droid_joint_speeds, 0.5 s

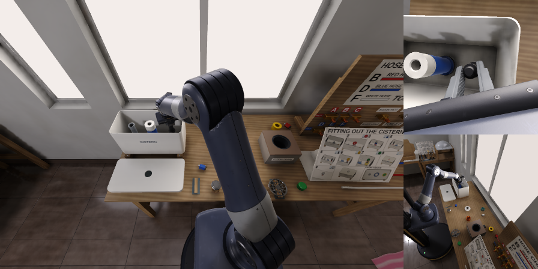R joints -35 45 76 -13 33 -156, 578 324 218, 44 15 -89, 35 -94 1, 23. Torso joints 532. Base. Camera 18 155 802, 63 0 -78, 0 -100 0

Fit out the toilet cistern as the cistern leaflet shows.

[0.02, 0.03, 0.03, 0.01, -0.07, -0.01, 0.88, 0.000, 0.000, 0.000, 0.000]
